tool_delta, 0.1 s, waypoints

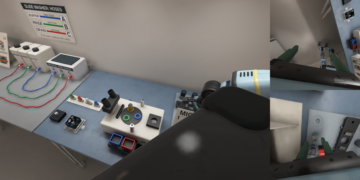R 316 570 365, -1 100 -1, -4 1 100, 42. L -445 249 14, 0 100 0, 85 -1 53, 110. Base. Head -32 44. Camera 654, 0 69 72, 100 0 0

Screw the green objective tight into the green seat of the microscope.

R499501522 L500500500 B500500500 E499500
